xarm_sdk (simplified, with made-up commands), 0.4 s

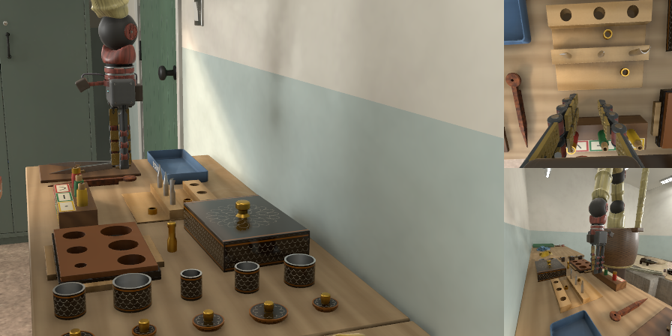R 425 332 111, 0 0 -100, 8 -100 0, 34. Camera 345 -1112 449, 25 94 -25, 97 -25 1
arm.set_servo_cartesian([424.7, 331.5, 111.2, -179.8, 0.2, 4.5])
arm.set_gripper_position(219)

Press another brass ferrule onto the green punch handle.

arm.set_servo_cartesian([523.9, 302.4, 108.4, -180.0, -0.2, 4.5])
